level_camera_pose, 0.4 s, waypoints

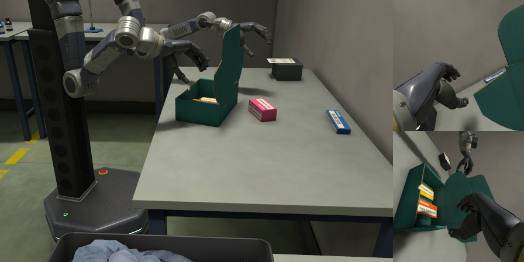R -7 333 1103, 58 80 -17, 64 -32 69, 60, tips 15 10 125, 21 84 126, 4 85 125, -13 85 121, -28 87 109. L 235 306 1346, 56 74 -39, -76 64 13, 61, tips 15 -9 124, 21 -85 125, 4 -85 126, -12 -85 122, -27 -83 111. Base. Camera 1299, 0 44 90, 100 -1 0
R498583526558580483564468569060t500500500i500500500m500500500r500500500l500500500 L559576586556574461424564513061t500500500i500500500m500500500r500500500l500500500 B500500500

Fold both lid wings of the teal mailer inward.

R498575511560579487577446534060i501500500m500499499l500501500 L559576586556574461424564513060t500501500l499496499
